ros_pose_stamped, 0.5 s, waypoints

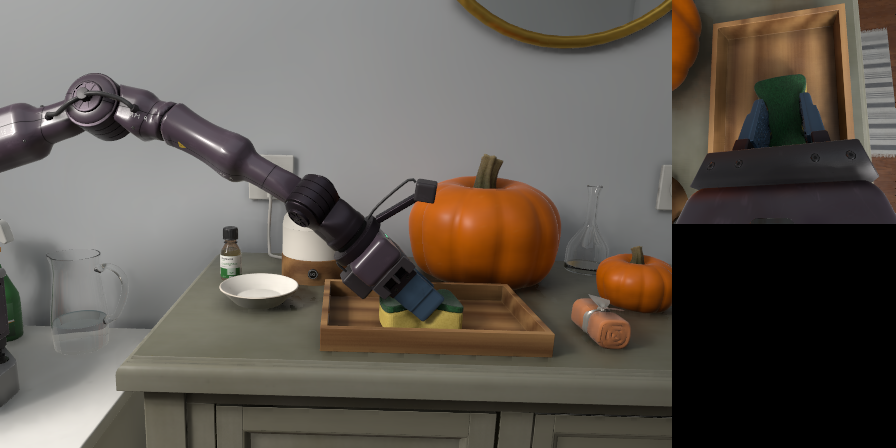R 692 -59 41, 75 8 -65, 10 -99 -1, 38. Camera 588 -704 264, -1 98 -20, 100 1 2
pose: {position: {x: 0.6923, y: -0.0589, z: 0.0411}, orientation: {x: -0.908, y: -0.046, z: -0.416, w: 0.024}}
gripper: {position: 0.0380}

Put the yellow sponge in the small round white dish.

pose: {position: {x: 0.7058, y: -0.0431, z: 0.0385}, orientation: {x: -0.908, y: -0.046, z: -0.416, w: 0.022}}
gripper: {position: 0.0345}
